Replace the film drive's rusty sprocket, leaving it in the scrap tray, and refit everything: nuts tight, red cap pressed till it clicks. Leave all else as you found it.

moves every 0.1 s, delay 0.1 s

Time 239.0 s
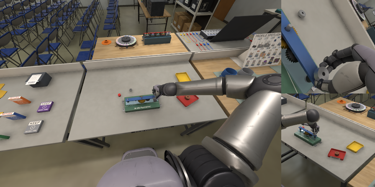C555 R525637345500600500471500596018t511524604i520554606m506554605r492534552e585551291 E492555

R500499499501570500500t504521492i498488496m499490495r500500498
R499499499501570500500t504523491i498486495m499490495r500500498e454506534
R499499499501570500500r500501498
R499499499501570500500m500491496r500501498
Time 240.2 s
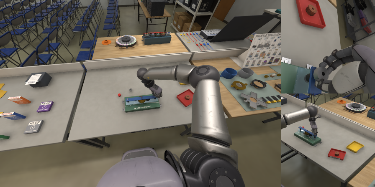C555 R525637345500600500588500452016t511524604i521553605m505553605r492536547e554562312 E492555

R500499500501570500500t507524490m500491496
R500499500500570500500
R501499500500571500500
R501499500500571501500
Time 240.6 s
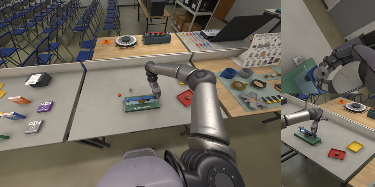C555 R525637345500600501528500404016t511524604i521553605m505553605r492536547e556566312 E492555

R501498499500571501500
R501498499500571500500e549501476
R501498499500572500500t508524490i496487495
R501498499500568500500
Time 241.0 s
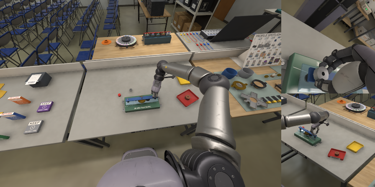C555 R525637345500600500451500413016t511524604i521553605m505553605r492536547e568568307 E492555

R500498499501550501500
hold
hold
hold
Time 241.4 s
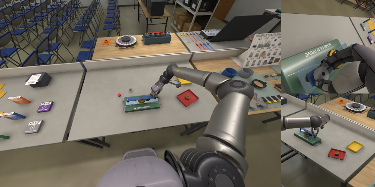C555 R525637345500600500410500456017t510524604i519553605m505553605r492536547e580567299 E492555

Rt510524490
hold
Rt506512496i499493498m500495498
Rt499500500i500499500m500499500
Rt500498500i500501500m500501500
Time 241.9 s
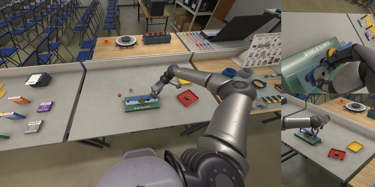C555 R525637345500600500409500458017t510524604i520554605m505553605r492536547e581567299 E492555

Rt500498500i500503500m500503500
R500499499t501497500i500504500m500504500
Rt502494500i500507500m500507500r500499502
Rr500499504
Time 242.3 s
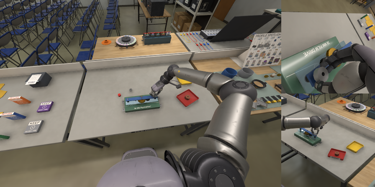C555 R525637345500600501409500459023t509521604i520557605m506556605r492536547e581567299 E492555

Rt502497501r500499504
Ri500501500r500499505
Rr500499504
Rt501500500r500499504
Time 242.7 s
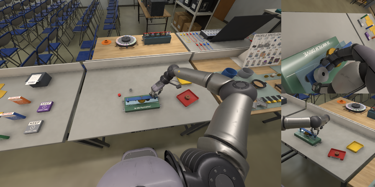C555 R525637345500600501409500459033t512516604i520562605m506562605r492535551e581567299 E492555

hold
hold
R499498499500479500500
R499496499500457499500
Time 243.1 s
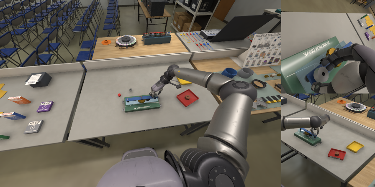C555 R525637345500600501409500459033t512517604i520562605m506562605r492534555e581567299 E492555

R499495499500440499500
R498494500499434499500
R499493499499433500500
R499493499499432500500
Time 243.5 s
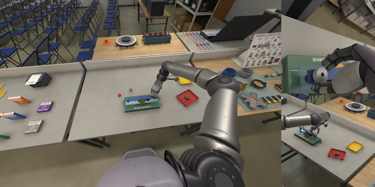C555 R525636345500600501444501417033t512516604i520562605m506562605r492534555e570567306 E492555

R499492499500432500500
R499493499500432499500
R499493499500432499500
R497493500500432499500t500497500i500502500m500503500e480479503
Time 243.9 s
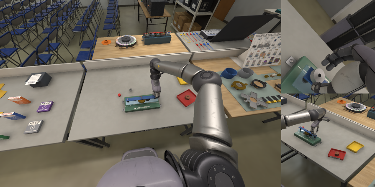C555 R525634345500600501518501402033t512516604i520562605m506562605r492534555e558566311 E492555

R486492507500437499500
R473491514500442499500t500498500i500502500m500502500
R459492522499442499500
R450494528500438499500
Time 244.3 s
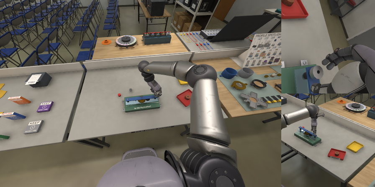C555 R522631347500600501579501439038t512514604i520564605m506565605r492534555e550560312 E492555

R445497530500435499500
R443498531500433500500
R442501531500433500500
R443504532500433500500
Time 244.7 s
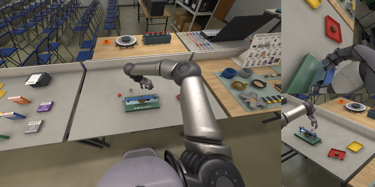C555 R505630357500600500600500505038t512514604i520564605m506565605r492534555e537558313 E492555

R444511531500433500500
R447519529500433500500
R454531525501433500500
R462542520501434501500
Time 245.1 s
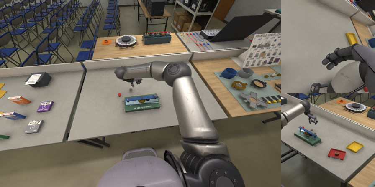C555 R487633367501600500569500572038t512514604i520564605m506565605r492534555e530559313 E492555

R475546514500439501500
R485544508500448501500
R494531503500465501500
hold
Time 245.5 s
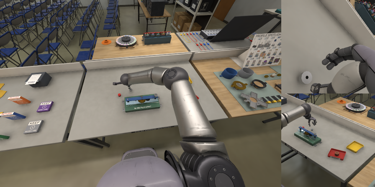C555 R477647373501600500507500600038t512514604i520564605m506565605r492534555e532566314 E492555

hold
hold
hold
hold
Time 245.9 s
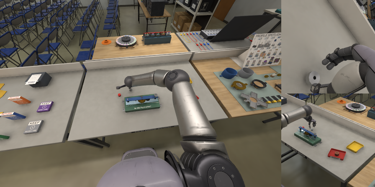C555 R477651373500600500491500600038t512514604i520564605m506565605r492534555e534568315 E492555

R500508499
R500515499
R500519499
R500517499
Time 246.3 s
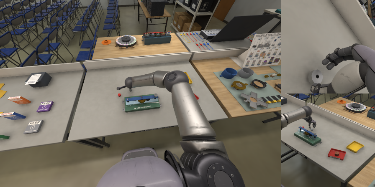C555 R477654373500600500491500600038t512514604i520564605m506565605r492534555e533569315 E492555

R500511498
hold
hold
R500500499t500505500i500496500m500496500
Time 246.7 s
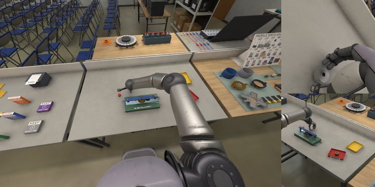C555 R477658373500600500491500600038t512514604i520564605m506565605r492534555e532572315 E492555

Ri500495500m500495500
Rt500505500i500495500m500495500
Rt500504500i500494500m500495500
Rt500504500i500494500m500495500
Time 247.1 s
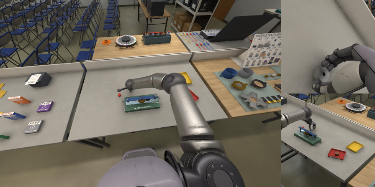C555 R477658373500600500491500600028t512519604i520559605m506560605r492534555e532572315 E492555

Rt500504500i500494500m500495500
Rt500504500i500494500m500495500
Rt500499500i500499500m500495500
Rt501504499i500498499m500499499
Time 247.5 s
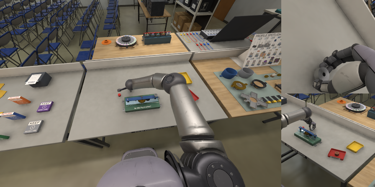C555 R477658373500600500491500600021t512521605i520554606m506555606r492534555e532572315 E492555

Rt501512497i499495498m499497498r500500498
Rt502517495i499493497m499495497
Ri499493498r500500497
Ri499492498m500493498
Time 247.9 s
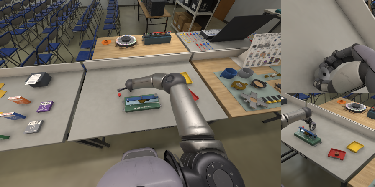C555 R477658373500600500491500600018t513523604i520553605m505554605r492534554e532572315 E492555

Rt501514496r500500498
Rt501514496m500492497r500500498
Rt501515496i498491497r500500498
Rr500500498
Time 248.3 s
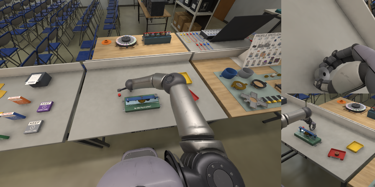C555 R477658373500600500491500600018t513523604i520553605m505554605r492534551e532572315 E492555

Rr500500498
Rt502516495r500501498
R500491499500498500500
R500478498500495500500
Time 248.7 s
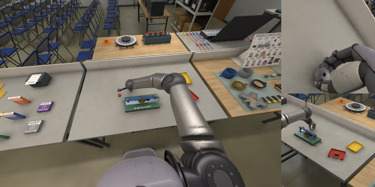C555 R477658373500600500491500600018t512523604i520553605m505554605r492534549e532572315 E492555

R499462495500492500500r500501499
R499450491500490500500
R499445483500488500500e526462495
R498445473500487500500
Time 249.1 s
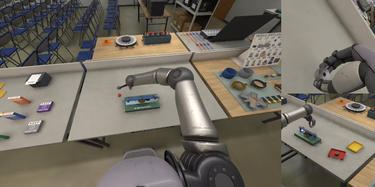C555 R477646372500600500482500598018t512523604i520553605m505554605r492535548e536565314 E492555

R498454461500487500500
R497467450500487500500
R497481443500487500500
R497491440500487500500
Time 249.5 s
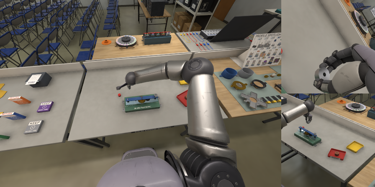C555 R476633359500600501468499595018t512523604i520553605m505554605r492535547e545553312 E492555

R497497443500488500500e516491494
R497501451499489500500e513497496
R497502464499492500500
R498502479
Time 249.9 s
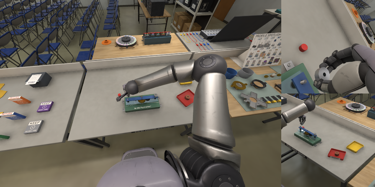C555 R476632342500600500455499589018t512523604i520553605m505554605r492535547e550549310 E492555

hold
hold
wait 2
R499501498
R499502498
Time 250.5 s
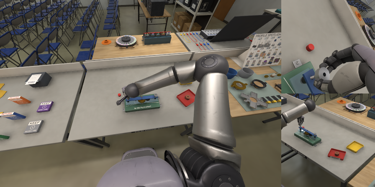C555 R475632338500600500453500588018t512523604i520553605m505554605r492535547e551549309 E492555

R499505498
R499508499
R499507499
hold
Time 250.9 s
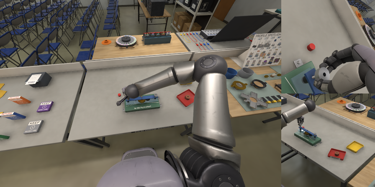C555 R475633338500600500453500588018t512523604i520553605m505554605r492535547e551550310 E492555

hold
hold
Rt501516495r500501499
hold
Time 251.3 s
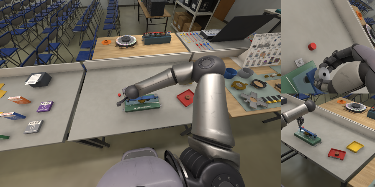C555 R475635338500600500453500588018t512523604i520553605m505554605r492535547e551551310 E492555

R500501499
R500505499
R500507499500512499500
R499505499500534499500
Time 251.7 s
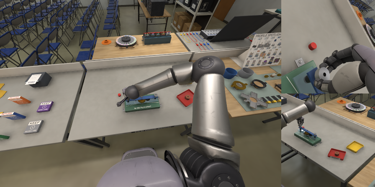C555 R475635338500600500453500588018t512523604i520553605m505554605r492536547e551551310 E492555

R499503499500554500500e463510508
R500501499501566500500
R500501499501571500500
R501501498501572500500
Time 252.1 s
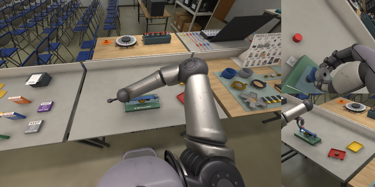C555 R475637338500600500509500600017t511523604i520552605m505554605r492536547e541554312 E492555

R501501498500572499500
R500501498500573499500
R500501497500573499500
R501501497500573500500e463520495
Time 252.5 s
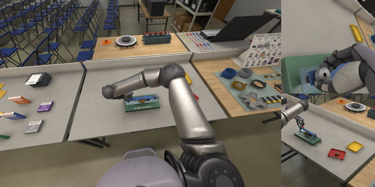C555 R476637339500600500578500562017t511523604i520552605m505554605r492536547e526560313 E492555

R500501497500572500500e466516493
R500501497500573500500
R499501497500573500500
R499501497500573501500
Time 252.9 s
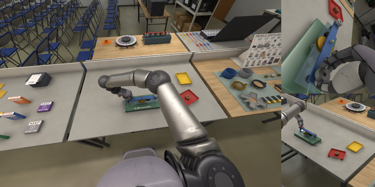C555 R476637338500600501599500485018t512523604i520552605m505554605r492536547e515566311 E492555

R499501497500572501500
R499501498499572501500
R499501498499573500500
R499501498499573500500
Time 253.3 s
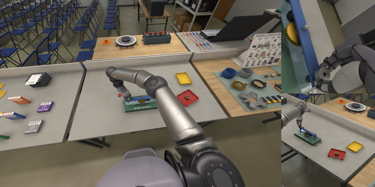C555 R476637338500600501558501418018t512523604i520552605m505554605r492536547e514573311 E492555

R498501498500573500500
R498501499500573501500
R498501499499574501500
R499501499499574501500
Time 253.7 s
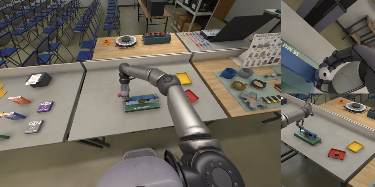C555 R476637338501600502481502402018t512523604i520552605m505554605r492536547e527574314 E492555

R499501500499574501500
R499501500500574501500
R499501500500573501500
R499501500500572502500t503516495
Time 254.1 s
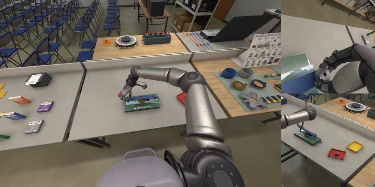C555 R476637338502600501415502448017t511523604i520552605m505554605r492536547e549570314 E492555

R499501500500561502500t502509498i499496499m500496499
R500501500500540503500t500501500i500499500m500499500
R500501500500520502500t500499500i500501500m500501500
R500501500500508501500t500498500i500503500m500503500
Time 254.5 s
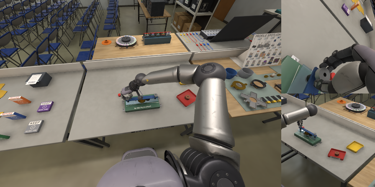C555 R475637338501600500400501507019t511522604i520553605m505555605r492536547e556557311 E492555

Rt500497500i500504500m500504500
Rt500494500i500508500m500506500r500499502
Rt501495500i500509500r500498505
Ri500506500r500498506
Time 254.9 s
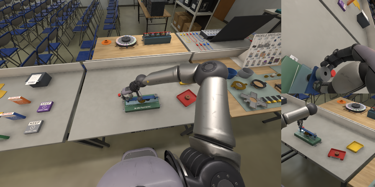C555 R476637338500600500401500511029t511518604i520559605m505560605r492536547e556555310 E492555

R499499500500498500500i500502500r500498505
R499499500500480500500m500501500r500499504e505525504
R500499500500457500500r500500503
R500500500499439500500
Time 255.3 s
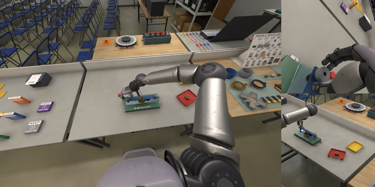C555 R475637338501600501400501500034t512516604i520563605m505562605r492533554e556557311 E492555

R500499500499431501500
R499499498499428501500
R499498497499427501500
R499498497499427501500
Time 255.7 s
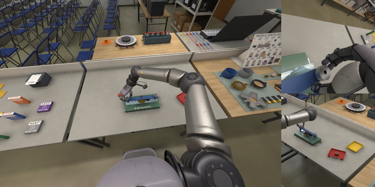C555 R476637338501600501427501431034t512516604i520563605m505563605r492534555e549571314 E492555

R499498498499427500500
R499498499500427500500
R500498499500427499500
R500498499500428499500
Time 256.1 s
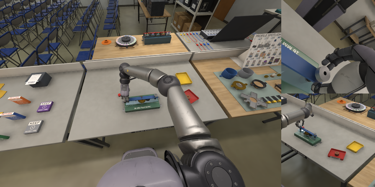C555 R476637338499600500501500400034t512516604i520563605m505563605r492534555e528575314 E492555

R500497499500428499500
R500497500501428499500
R500498500501427499500
R500498499501427500500e495469499
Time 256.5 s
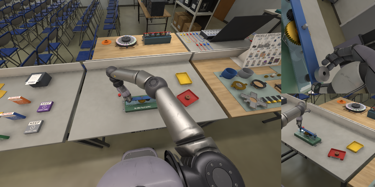C555 R476637338499600500573500432034t512516604i520563605m505563605r492534555e514574311 E492555

R500499499500428500500
R501499499500428499500
R501499499500428499500
R501499499500428500500
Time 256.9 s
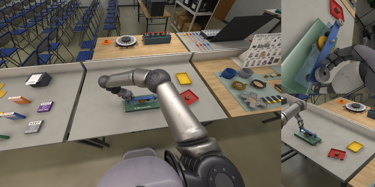C555 R476637338499600500600500507034t512516604i520563605m505563605r492534555e515564311 E492555

R500498499500428500500
R500499498500428500500
R499499498500428500500
R499499497500428500500
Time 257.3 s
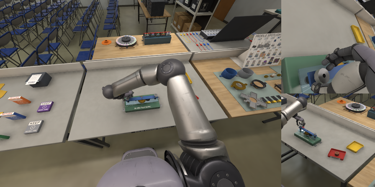C555 R476637339499600500563500578034t512516604i520563605m505563605r492534555e523554311 E492555

R499498498500428500500t500503500i500497500m500497500
R500498497500428500500t500505500i500495500m500495500
R500499498500431500500i500495500
R500499498501449500500t500504500i500495500m500495500
